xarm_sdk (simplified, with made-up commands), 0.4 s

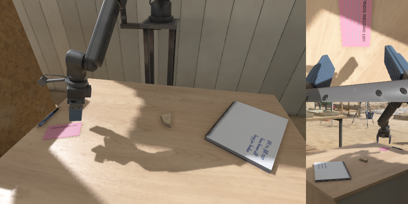R 573 -214 90, 15 -23 -96, -85 -53 -1, 94. Camera 1006 166 465, -80 -17 -57, -20 98 -1
arm.set_servo_cartesian([572.8, -214.1, 89.8, -179.5, -15.7, -58.1])
arm.set_gripper_position(850)

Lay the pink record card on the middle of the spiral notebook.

arm.set_servo_cartesian([587.9, -234.8, 45.0, -180.1, -19.0, -67.1])
